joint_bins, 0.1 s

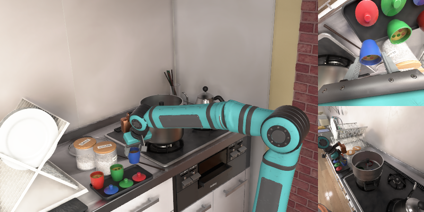R joints 8 -12 115 -15 51 31, 618 -123 957, 42 -26 -87, 53 85 0, 56. Camera -153 1051 1711, 44 -82 -37, -89 -46 -5

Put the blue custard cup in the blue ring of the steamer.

128 128 120 129 136 125 103
